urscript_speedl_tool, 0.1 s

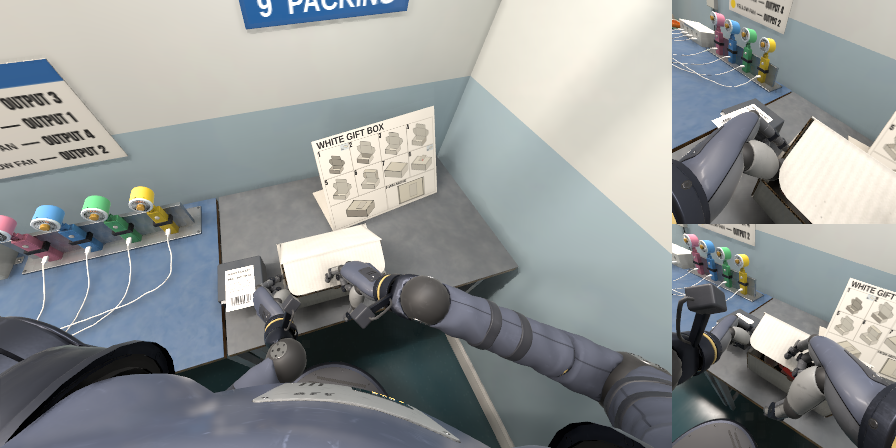R 4 571 192, -39 91 -13, -44 -6 90, 53, tips 15 0 124, 15 92 125, 7 43 74, -10 40 66, -22 40 59. L -129 631 256, 29 57 77, 93 1 -36, 1, tips 14 -34 125, 16 -56 127, 6 -45 63, -10 -43 56, -22 -41 51. Base. Head 9 56. Camera 1549, 0 83 56, 100 0 0

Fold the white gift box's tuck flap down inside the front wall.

speedl(in_tool([-0.009, 0.013, 0.032, -0.13, 0.05, 0.15]), a=5) # right
rq_move(116) # right
set_thumb([0.000, 0.000, 0.000]) # right
set_index([0.000, 0.000, 0.000]) # right
set_middle([0.000, 0.000, 0.000]) # right
set_ring([0.000, 0.000, 0.000]) # right
set_little([0.000, 0.000, 0.000]) # right
speedl(in_tool([0.000, 0.000, 0.000, 0.00, 0.00, 0.00]), a=5) # left
rq_move(255) # left
set_thumb([0.000, 0.000, 0.000]) # left
set_index([0.000, 0.000, 0.000]) # left
set_middle([0.000, 0.000, 0.000]) # left
set_ring([0.000, 0.000, 0.000]) # left
set_little([0.000, 0.000, 0.000]) # left
set_base([0.000, 0.000, 0.00])
set_head([0.00, 0.00])
